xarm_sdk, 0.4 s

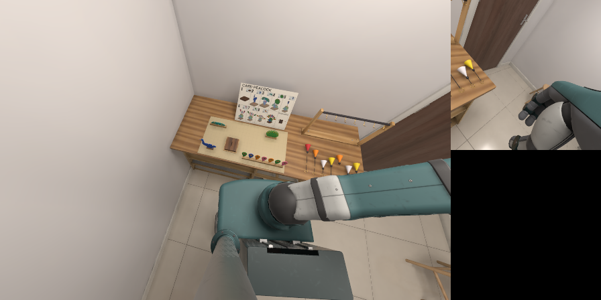R 106 -441 1115, 5 -2 -100, 0 -100 2, 28, tips 15 25 124, 21 68 125, 4 69 126. Base. Head 3 65. Camera 1 176 1866, 43 2 -90, 5 -100 0
arm.set_servo_cartesian([106.3, -441.2, 1114.6, 178.8, -3.0, -0.2])
arm.set_gripper_position(246)
arm.move_thumb(14.7, 25.5, 124.4)
arm.move_index(21.1, 67.8, 125.2)
arm.move_middle(4.1, 68.8, 125.7)
base.move(0.0, 0.0, 0.0)
head.move(2.7, 64.5)

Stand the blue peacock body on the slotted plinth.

arm.set_servo_cartesian([107.3, -441.2, 1114.5, 178.8, -3.0, -0.1])
arm.set_gripper_position(247)
arm.move_thumb(14.3, 25.3, 124.2)
arm.move_index(21.1, 68.0, 125.3)
arm.move_middle(4.1, 69.1, 125.3)
base.move(0.0, 0.0, 6.6)
